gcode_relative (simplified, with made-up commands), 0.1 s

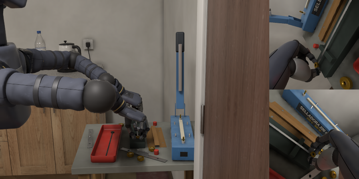R 531 -4 47, 7 0 -100, 100 -2 7, 9, tips 15 35 124, 24 59 125, 6 60 126, -9 40 62, -22 39 56. L 559 244 47, 18 40 -90, -94 35 -3, 3, tips 15 -34 124, 16 -60 125, 7 -44 70, -10 -40 62, -22 -40 56. Base. Camera 374 -1163 525, 13 96 -24, 99 -14 -2

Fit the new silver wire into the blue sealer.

T1 G91 G1 X0.0 Y0.0 Z0.0 A0.0 B0.0 C0.0 S0.0
T2 G91 G1 X0.0 Y0.0 Z0.0 A0.0 B0.0 C0.0 S0.0
